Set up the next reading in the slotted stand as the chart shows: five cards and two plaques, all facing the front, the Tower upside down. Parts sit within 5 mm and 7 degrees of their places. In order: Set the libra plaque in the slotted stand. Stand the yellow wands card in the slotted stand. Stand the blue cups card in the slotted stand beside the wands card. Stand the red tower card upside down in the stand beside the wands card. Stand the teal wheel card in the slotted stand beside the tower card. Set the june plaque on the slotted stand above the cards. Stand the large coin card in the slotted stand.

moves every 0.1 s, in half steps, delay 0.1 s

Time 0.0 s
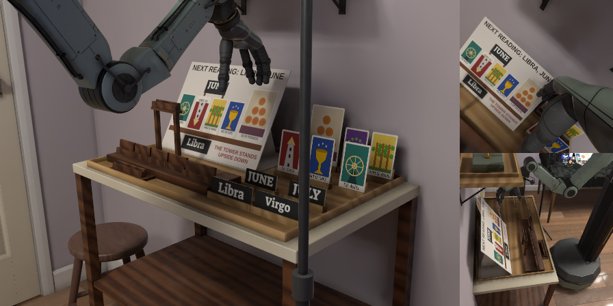C516 R508554587500600500561500579115t519487648i527625649m505626650r484626645e443543508

hold
R499506492t500503501i500496501m500496500r500496500
R498518480500500502500t500507501i500493501m500493500r500493500
R499526470499502504500t500510501i500491500m500490500r500491500
R498530466499502506500t500510500i500491500m500490500r500490500
R496530466501502506500t500510500i500491500m500490500r500490500
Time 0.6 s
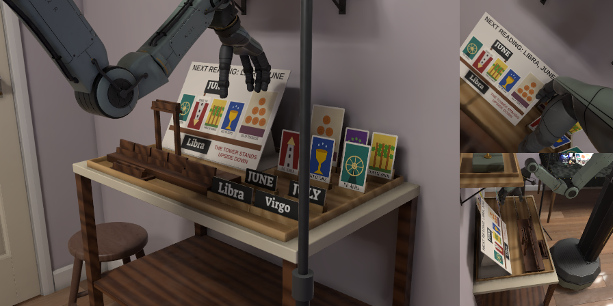C516 R507558583498600500562502578100t520496649i527615650m505616650r484617645e441545505

R496530466501502504500t500510500i500490500m500490500r500489500
R498530466499502504500t500510500i500490500m500489500r500489500
R496532466499502506500t500511500i500490500m500489500r500490500
R496532466499502506500t500510500i500490500m500489500r500490500
R498532466t500510500i500489500m500490500r500490500
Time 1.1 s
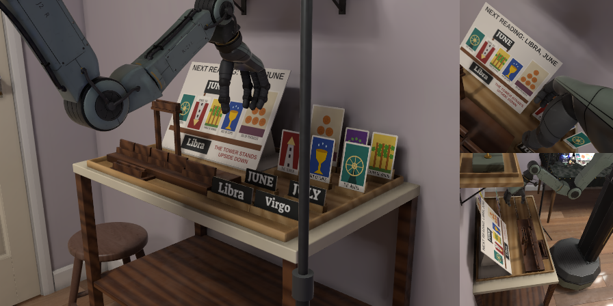C516 R506567573493600500563505577067t520513649i527599650m505599650r484600645e438549498

R498530466499500504500t500509500i500489500m500490500r500489500
R495530464499502504500t500509500i500489500m500490500r500489500
R496530466499502504500t500509500i500490500m500489500r500489500
R496530466499502504500t500510500i500490500m500489500r500490500
R498530466501502504500t500511500i500494500m500495500r500495500
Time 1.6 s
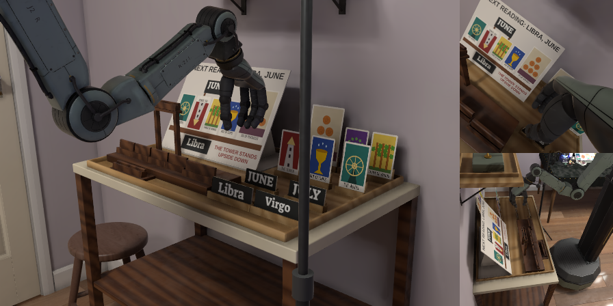C516 R505576563489599499564508576035t520527649i527582650m505582650r484582646e434553491

R498532466501500504500t500504500i500495500m500495500r500495500
R496530466499500504500t500504500
R496530466499502504500t500503499i500497499m500498499
R496530466499502504500t501512497i500493498m500497499
R495532464499502504500t500501500i500499500m500499500
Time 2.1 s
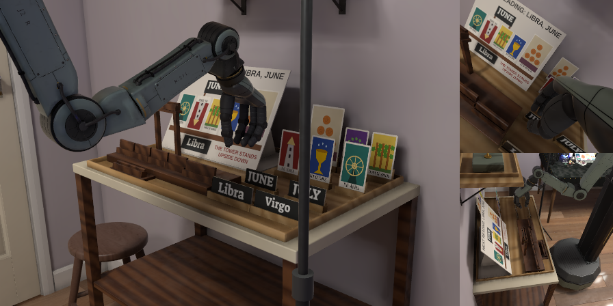C516 R504584554485599500564510576018t520537648i527574650m505575649r484575646e429555485

R498530466501502504500t500505499i500498500m500498500
R498530466t499496501i500503501m500501500
R496530466499500504500
R496530466499502504500
R496530468i500501500
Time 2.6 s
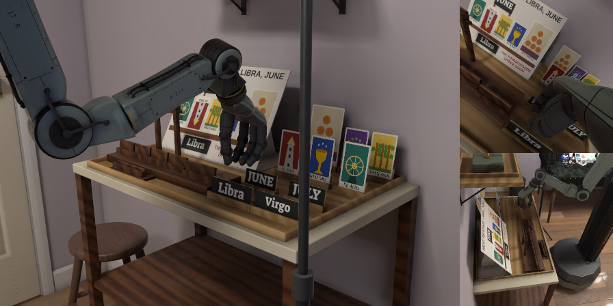C516 R503593544481598500565513575016t519538648i527574650m505575649r484575646e425557480

R497528470498500502500
R498520478498500502500
hold
hold
hold
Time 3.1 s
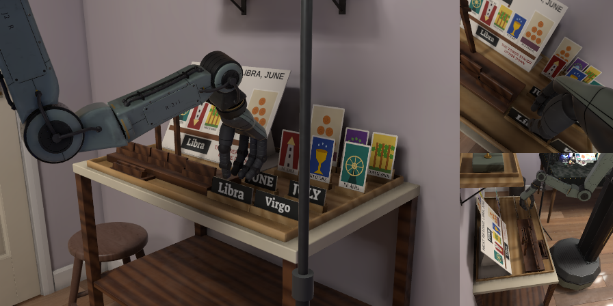C516 R502598539479598499565514574017t519538648i527574650m505575649r484575646e422558477

hold
R500502498
R495520497
R493538495500500502500t500501500i500498500m500499500r500498500
R491540496t500504500i500495500m500496500r500495500
R493534497i500495500r500495500
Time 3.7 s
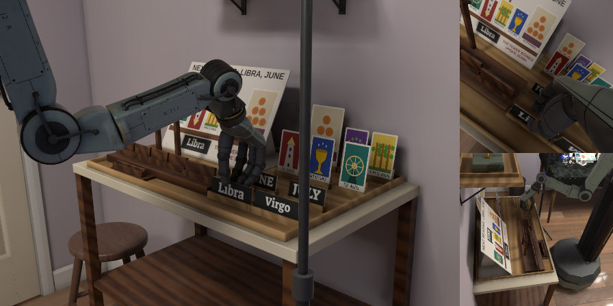C516 R501603538479598499565515574016t519538648i527573650m505574649r484574646e421558476

R496518499t500504500i500495500m500496500r500495500
Rt500504500m500496500
R500500500t500503499i500498499m500499500
R500500500t500499500i500498500r500498500
Rt500502500i500496500m500497500r500495500
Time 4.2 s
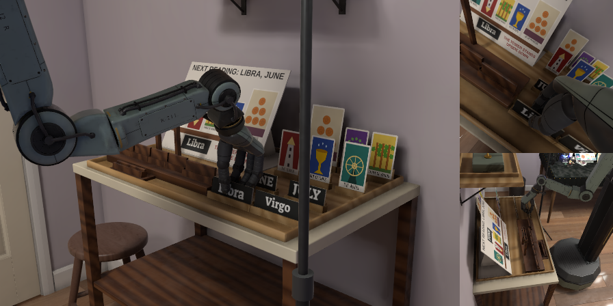C516 R500607537479598499565515574004t520544648i527567649m505569649r484568646e419558475

Rr500495500
Rt500504500i500496500m500496500r500496500
Rt500499500i500499500m500496500
Rt500502499i500498499m500501500r500497500
Rt501507498i500495498m500500499
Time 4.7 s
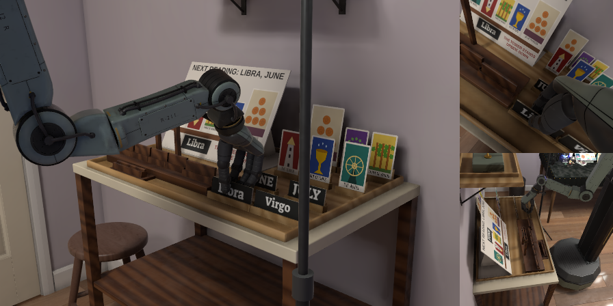C516 R500607537479598499565515574001t519544649i527564651m505564650r484562646e419558475

Rt501512496i500493497m500499499
Rt501513496i499492497r500497499
hold
hold
R503480504i500492497
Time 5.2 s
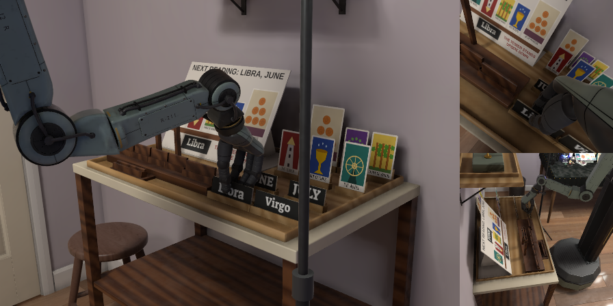C516 R500607537479598499565515574000t520546648i527564650m505564649r483561646e419558475

R503460508
R493448520498500500500
R477448533
R454466547500500498500
R432484559500500498500
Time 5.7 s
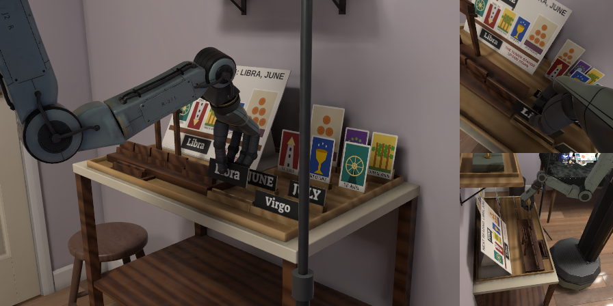C516 R497595543479598499565515574000t520546648i527564650m505564649r483560646e421558477

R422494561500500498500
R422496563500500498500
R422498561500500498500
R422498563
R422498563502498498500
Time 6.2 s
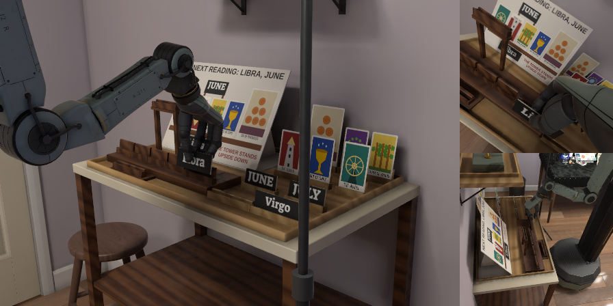C516 R476594560482598497566514574000t520546648i527564650m505564649r483560646e413559477

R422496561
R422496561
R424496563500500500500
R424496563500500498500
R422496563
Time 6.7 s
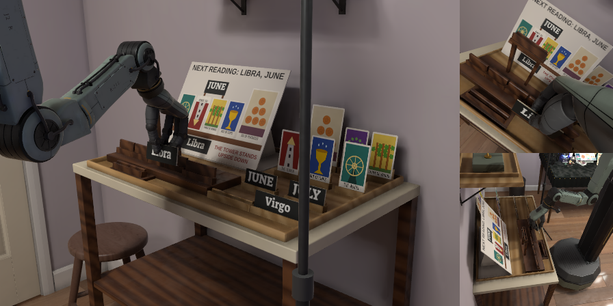C516 R454593578484599497566513574000t520546648i527564650m505564649r483560646e410559480

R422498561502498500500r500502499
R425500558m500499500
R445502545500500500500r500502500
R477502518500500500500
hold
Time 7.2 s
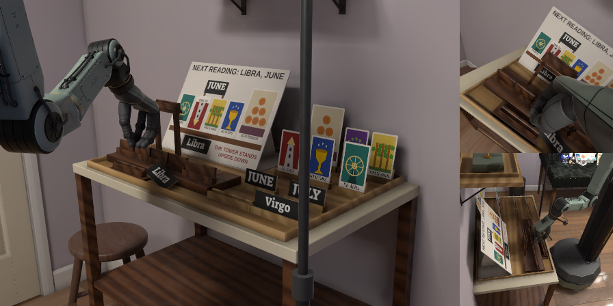C516 R435593593486599497565512575000t519550647i527562649m505563649r484561645e408558488

hold
R500500500500500500500i499495499
Rt501498501i500507502m501495495r501498499
Rt500477505i499530505m502486478r502487486
Rt498454504i496551501m502487457r503480462
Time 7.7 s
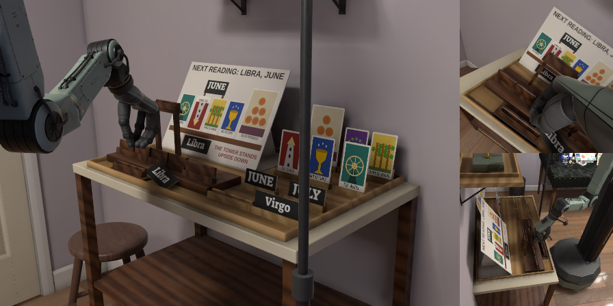C516 R435593593486599497565512575000t520548648i527567651m506559645r484559643e408558489

Rt501453501i494545497m502496454r503490446
Rt501465497i494525496m500504468r501503455
Rt501478495i497518495m500504486r499505479
Rt500488497r499502495
Rr499501498
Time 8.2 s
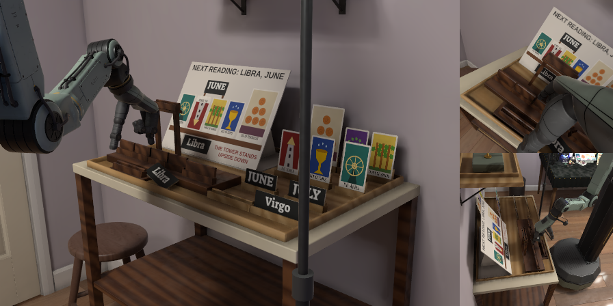C516 R435593593486599497565512575078t520490648i520622649m508552590r487547582e408558489

hold
hold
hold
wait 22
R505500493503504495500t500502501i499492502
R508500486506508491500t499505502i499489502
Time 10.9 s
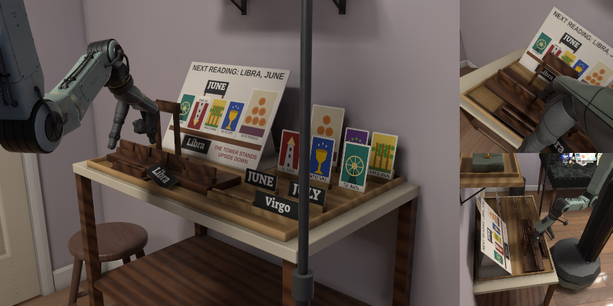C516 R435593593486599497565512575083t520487647i520625648m508552590r487548580e408558489

R509498484510508490500t500508501i500488501
R511498484512508490500t500510501i500489500
R511500484510510488500t500510500i500490500
R511502484510512488500t500510500i500490500
R511502484510510488500t500510500i500490500
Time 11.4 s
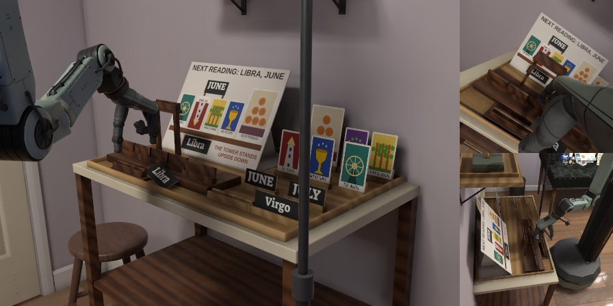C516 R439593589495600507572499569061t520499649i519607650m508552590r487548580e406559480

R511500484510510488500t500510500i500490500
R511500482512510488500t500510500i500490500
R511502482512510488500t500510500i500489500
R511502484510510488500t500510500i500489500
R512502486510510486500t500510500i500495500
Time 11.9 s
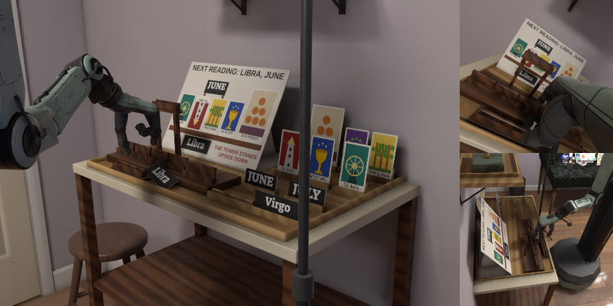C516 R443593585508598517578483561037t520515649i520590650m508552590r487548580e404560470

R511502484510510486500t500510500i500496500
R511502484510510488500t500500499i500496499
R511500484510510488500t500503499i501492499m500500498r500501498
R511504484510510488500t500502500i500499500m500501500r500500499
R512508486510510490500t500504500i500502500m500500501
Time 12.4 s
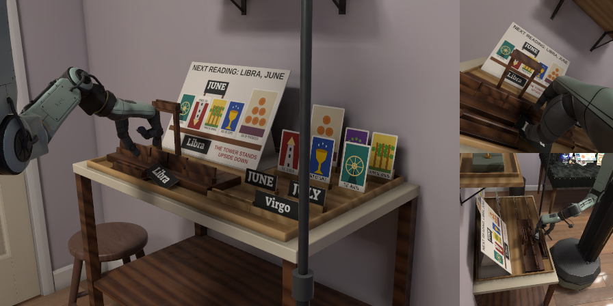C516 R446593580522594525580468551022t520525648i520580650m508552589r487548580e403560462

R510512486509508492500t500501500i500501500m500500501r500500501
R508514488505504493500t500502500i500501500
R506516489503504495500
R504516491
R505516493502502498500
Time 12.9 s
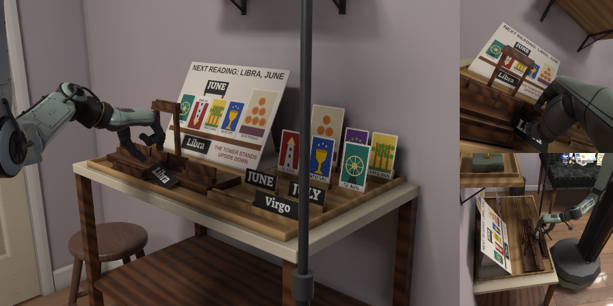C516 R449596577530591530580459543019t520529649i520582650m508552590r487549580e403559458

R505516493
R503516495
R503516495
R503516495
R501514496
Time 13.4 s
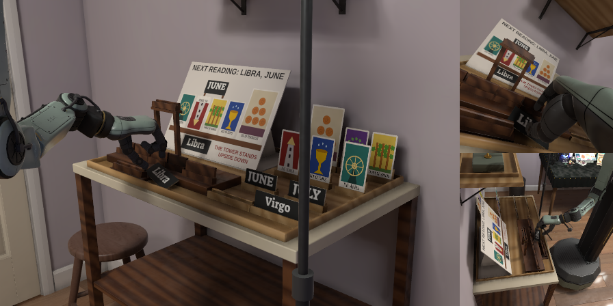C516 R450600575532590530580458542018t520529649i520582650m508552590r487549580e402559456

R501514496
hold
R500502498
hold
hold
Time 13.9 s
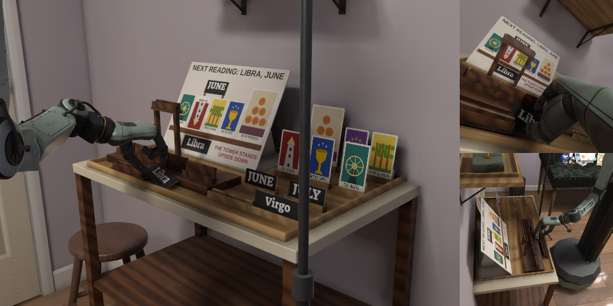C516 R451603575532590530580458542018t520529649i520582650m508552590r487549580e402559455

hold
R505510503502502500500
R507520505
R507522507
R507518507
R505510503
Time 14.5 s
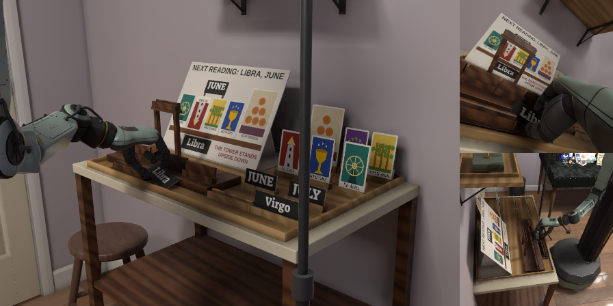C516 R452607576532590531581457541018t520529649i520582650m508552590r487549580e402559457

R502502500502500500500
hold
hold
hold
hold
R500502502
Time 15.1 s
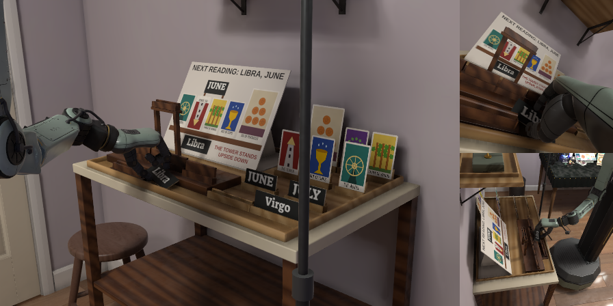C516 R453608576532589531581457541019t520529649i520582650m508552590r487549580e402559457

hold
R502504500
Ri499501500
hold
Rt499501500
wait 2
Rt500503500i500498500
Rt500504500i500496500
Rt500505500
Rt500505500i501495500
Rt500506500i501495500
Rt500506500i501494500
R500504502t500506500i501494500
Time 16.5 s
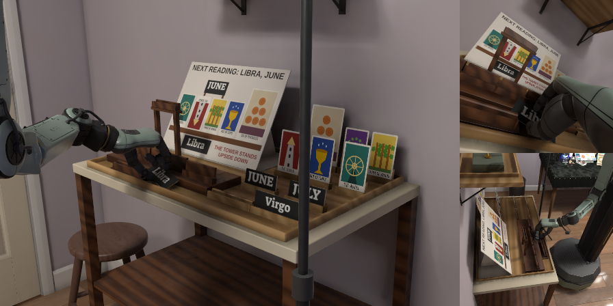C516 R453608576532589532580457541014t520532649i521579650m508552589r487549580e402559457

Rt500506500i500499500
R502504502t500502499i500497499
Rt501506498i501493498m500500499r500500499
Rt500508498i501490498m500499496r500500496
R500502500t501509498
Rm500500496r500500496
R502504502m500500496r500500497
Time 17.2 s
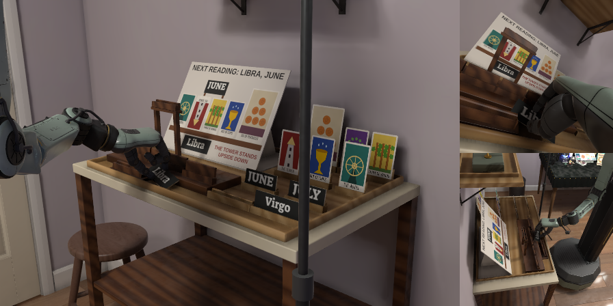C516 R452608576532589531581457541010t519535649i521577651m508552586r487549576e402559457

Rm500500496r500500497
R500504500m500500496r500501497
hold
Rm500501497r500501497
hold
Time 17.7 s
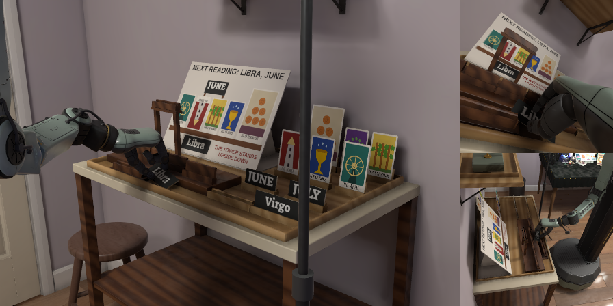C516 R452608576532589532580457541010t519535649i521577651m508552580r487550572e402559457

hold
R502496502
R504492501
R506488501
R506482501
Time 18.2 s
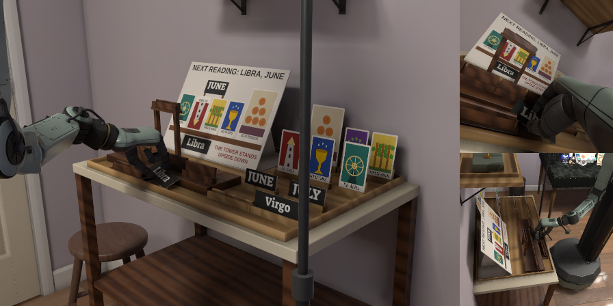C516 R453607576532589531580457541011t519535649i521577651m508553578r487550569e402559457

R506476501
R508472501
R510468498
R511468496
R509470494
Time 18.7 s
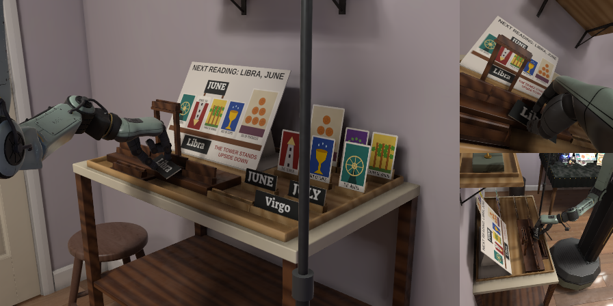C516 R455600576532589531581457541011t519535649i521577651m508553578r487550569e402559457

R507476495
hold
R502498500
hold
hold
hold
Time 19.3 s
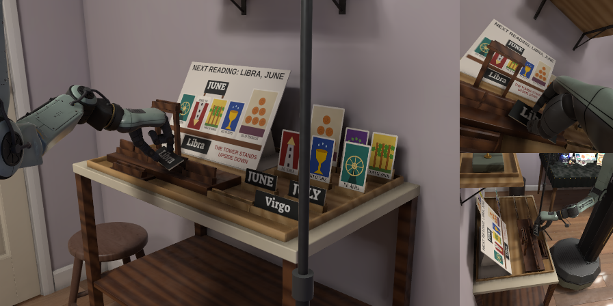C516 R457595575532589531581457541011t519535649i521577651m508553578r487550569e401559456

R512498488496494503500
R526496477493490505500
R537494467493486505500
R543494460491484506500
R547494457491484508500
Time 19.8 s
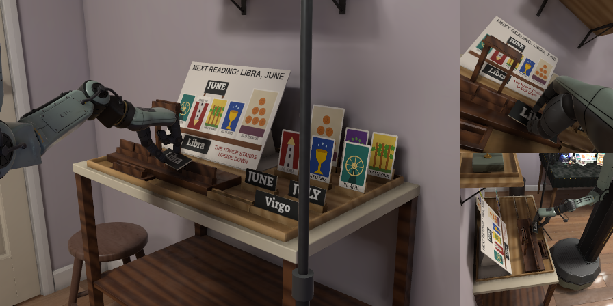C516 R463594569526592529578462550011t519535649i521577651m508553578r487550569e399559453

R547494457493484507500
R547496457495486505500
R545496457494490503500
R545500457494492503500
R545504459494494503500
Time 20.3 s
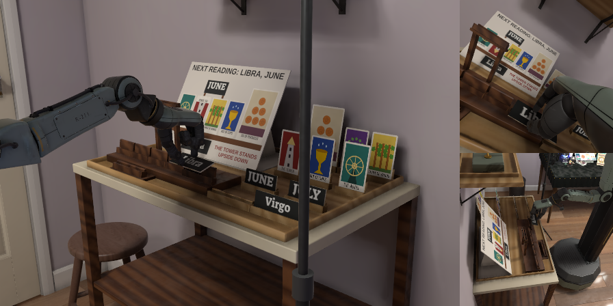C516 R475593557517595526573470562011t519535649i521577651m508553578r487550569e392558454

R545508459496496501500
R545512457496496501500
R545516457
R545516459498498500500
R543516460
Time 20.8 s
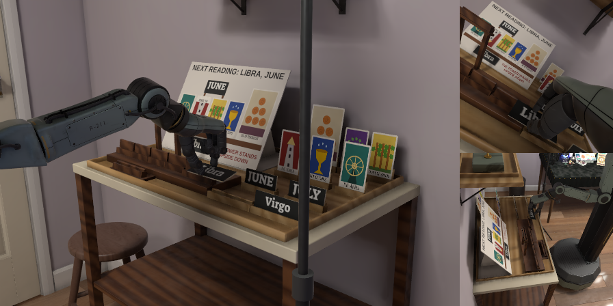C516 R488597545514596524570473566011t519535649i521577651m508553578r487550569e391559459

R542518462498500500500
R535522467498500500500
R526520477
R514522487
R505524495
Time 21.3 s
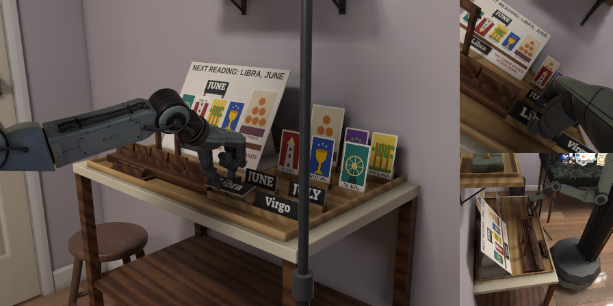C516 R498602537513596524570474567011t519535649i521577651m508553578r487550569e394559464

R500522498
R500520500498500500500
R500512500
hold
hold
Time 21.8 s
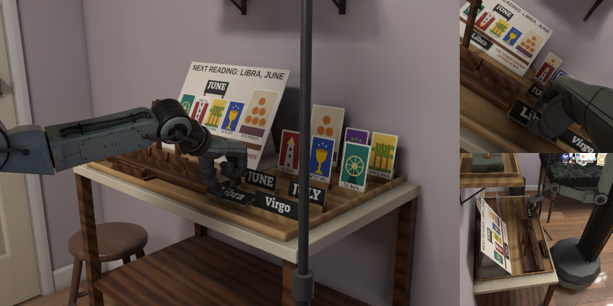C516 R498607536513596523570475567011t519535649i521577651m508553578r487550569e395559464

hold
Rt500507498i501493498
Rt500498499i500502499m500500502r500499504
Rt500488499i499512499m500500509r500498508
Rt500485500i499515500m500499507r500499509
Ri499512500m500500503
Rm499500504
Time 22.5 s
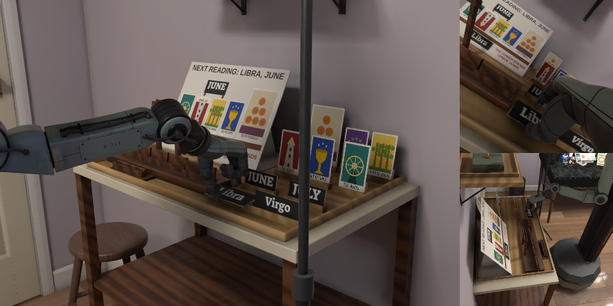C516 R498607536513597523570475567026t519525649i520588650m508552586r487548577e394559464

hold
Rm500500503
hold
hold
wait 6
R497484496500498500500
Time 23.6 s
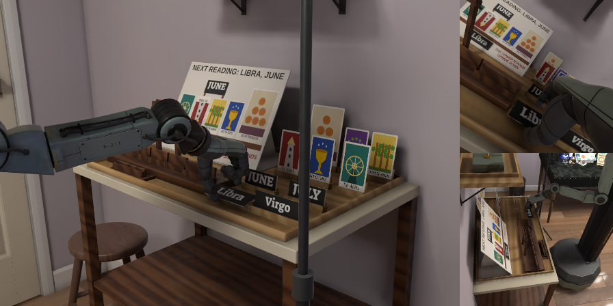C516 R498607536513597523570475567034t519519649i519593650m508552589r487549579e394559464

R497468494500498502500
R499462496497500507500
R502462502490500512500
R505464507483498517500
R510464510480500522500
